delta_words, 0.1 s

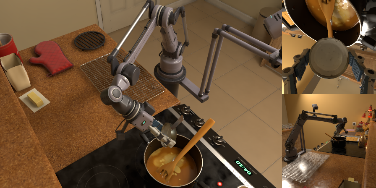R 77 701 465, 70 71 -11, -24 37 90, 77. Camera 869, -1 73 68, 100 1 0

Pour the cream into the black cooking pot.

R left 39 up 3 away 15 tipnear 3 ccw 2 tipleft 9 close 11
